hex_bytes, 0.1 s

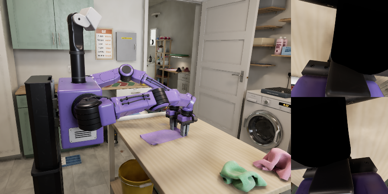R 245 502 1113, -3 100 5, 86 0 51, 14. L 194 503 1203, 3 100 -4, -86 1 -50, 14. Base. Camera 1357, 1 24 97, 100 -2 0

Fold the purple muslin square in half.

8007F0800800800800EBE80380C80D8068087FEEBC800800800
